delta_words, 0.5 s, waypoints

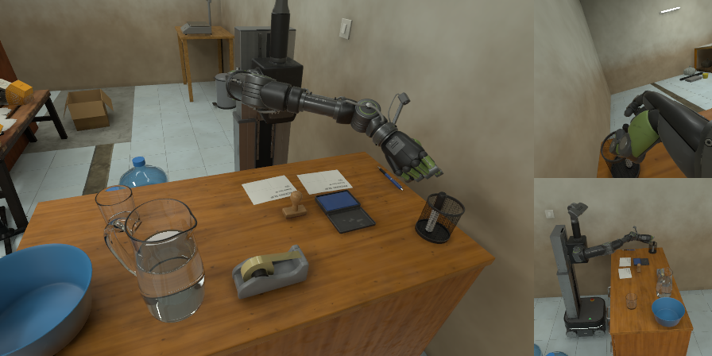R 408 355 562, 84 51 -20, -17 -10 -98, 18, tips 19 27 97, 20 74 98, 7 50 71, -12 46 63, -26 44 58. Camera 531, 2 57 82, 100 -4 0

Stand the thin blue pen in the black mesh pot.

R right 3 up 11 away 66 tipnear 6 ccw 18 tipleft 23t500500500i501500500m500500500r500500500l500500500
